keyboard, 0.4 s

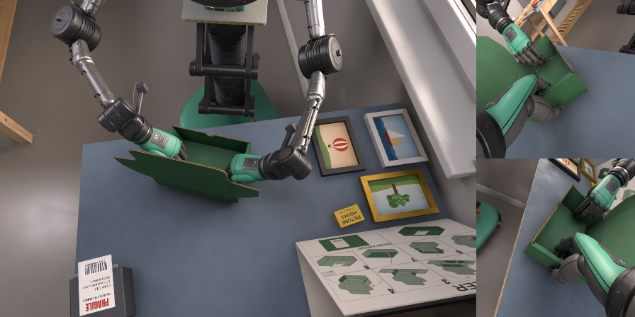R -199 774 350, -17 98 4, 96 17 -22, 26, tips 15 30 123, 21 71 125, 4 71 125, -12 76 122, -27 67 109. L 12 785 294, -7 100 1, 96 7 -26, 4, tips 18 -37 123, 20 -56 124, 4 -57 123, -12 -56 121, -27 -57 109. Base. Camera 1626, 0 92 40, 100 0 0

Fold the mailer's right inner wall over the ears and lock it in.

R> a2 k1 l4 x18 thumb 1 5 -1 index 0 -4 -1 middle 0 -3 -1 ring 0 -3 0 little 0 -1 0 L> x4
